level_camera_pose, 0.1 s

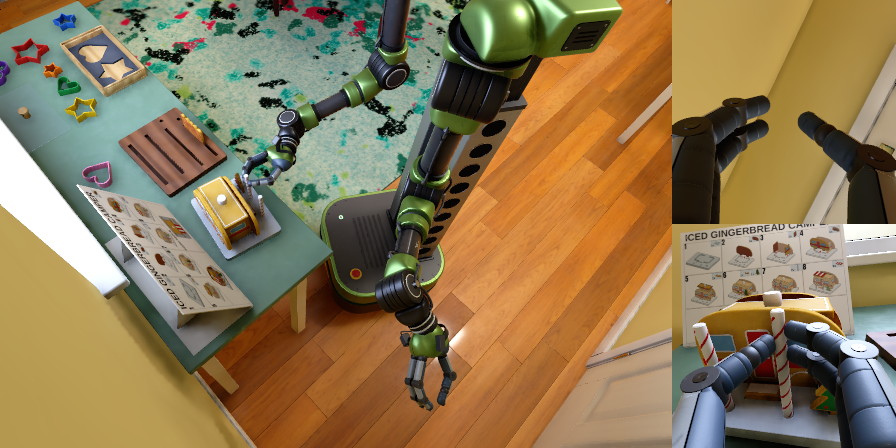R -173 1062 710, -71 -2 -71, -71 0 71, 6, tips 0 -15 146, 12 9 146, -12 8 146. L 268 958 115, 7 36 -93, 91 36 21, 24, tips 0 21 145, 12 -20 147, -12 -20 147. Base. Camera 1927, 6 88 47, 100 -7 0
R457765428429498429429500571006t500500500i500500500m500500500 L567740279507536407591536521024t500500500i500500500m500500500 B500500500

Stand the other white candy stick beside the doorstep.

R457766428429498429429500571000t500507498i500495498m500493497 L567739279507536407591536521023
